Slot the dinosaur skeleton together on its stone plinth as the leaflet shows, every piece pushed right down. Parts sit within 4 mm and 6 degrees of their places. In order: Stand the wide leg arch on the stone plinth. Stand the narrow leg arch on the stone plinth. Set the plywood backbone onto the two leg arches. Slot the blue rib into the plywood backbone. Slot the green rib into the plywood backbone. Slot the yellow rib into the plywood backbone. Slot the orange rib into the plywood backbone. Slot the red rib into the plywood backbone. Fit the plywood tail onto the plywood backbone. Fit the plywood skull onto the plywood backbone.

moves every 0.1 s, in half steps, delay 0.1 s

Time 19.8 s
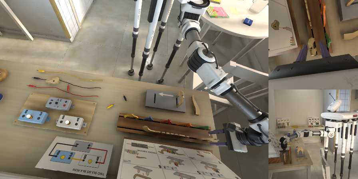C561 R607656270462592506513499599040e582600344

R500500500500500500460
hold
hold
hold
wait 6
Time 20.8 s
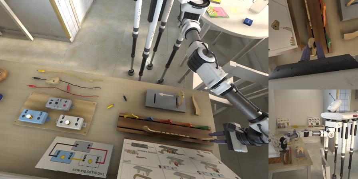C561 R607656270462592506513499599013e582600344

hold
hold
R500496500
R500478500
R500452500
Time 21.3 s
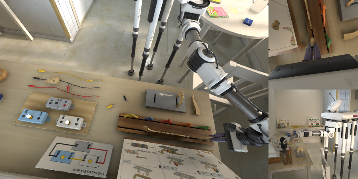C561 R607655270462592506513499599005e582599344

R500420500500494500500
R501398498500486500500e503444508
R499390497500480500500e504436511
R497390497500474500500
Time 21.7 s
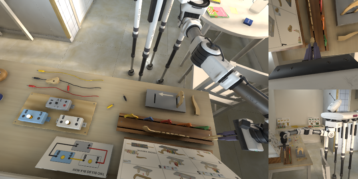C561 R607635270462593503504499600005e583589345

R491398505500470500500
R480412515500468500500
R459448534500466500500
R440482552500464500500e378472541
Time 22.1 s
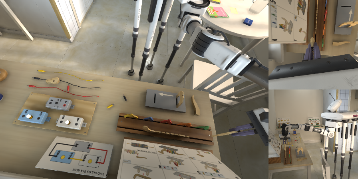C561 R604618272463593495484499599005e578581348

R431500564502462501500e368480552
R429504567503462499500e377486558
R429506567503462499500e385494563
R429506567503462499500e390500572
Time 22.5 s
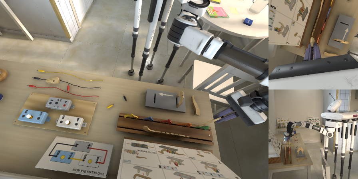C561 R587618287466592483454499589005e546576361

R431506568501462498500e399504576
R432504566501462498500e405506583
R429506567503462499500
R429506567503462499500
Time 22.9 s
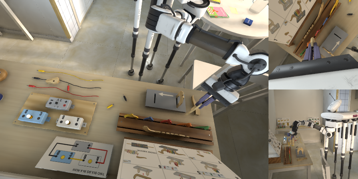C561 R575618300471593475434499575005e530576374

R432508566501462498500
R433512565501462498500e431530599
R436524562500462500500
R442538558500462500500
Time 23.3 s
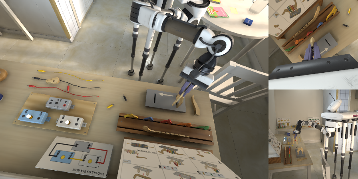C561 R558621315481593468413500550005e510584400

R449558552500462500500
R454572545502464501500e463570586
R459582543503464499500e473568582
R464584539501466498500e480566581
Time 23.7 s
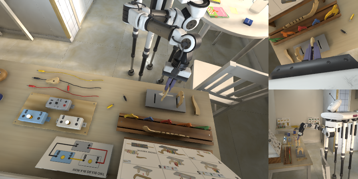C561 R549635325491593464403500525005e502599418

R475570526500476500500e489554556
R488552512e494538528
R498528504500498500500e499520508
Re498506504
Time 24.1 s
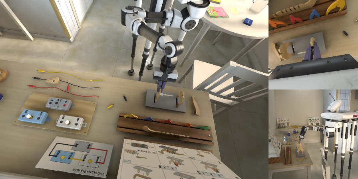C561 R546647329495593463401500514005e501607426

R499500502
hold
hold
hold
R500512500
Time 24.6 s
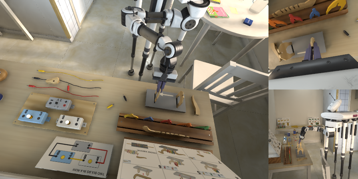C561 R545647329495593463401501514005e501607426

R502526501
R502526501
R502520501
R499516502
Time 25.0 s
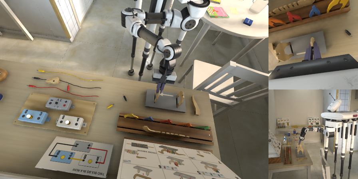C561 R546651329495593463401501514005e501609426

R500512500
R500506500500498500500
hold
hold
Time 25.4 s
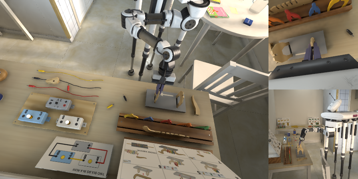C561 R546653329496593463401501513005e501611427

hold
R500508500
R500514500
R500516500
R500514500
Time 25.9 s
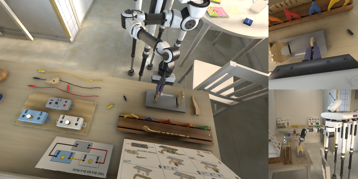C561 R546655329496593463401501513005e501612427

R500508500
hold
hold
R500504500502500501500
R500502500502500501515
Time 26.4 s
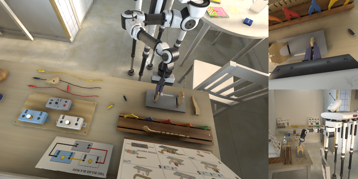C561 R546656329496593463401501513005e501613427

hold
hold
hold
hold
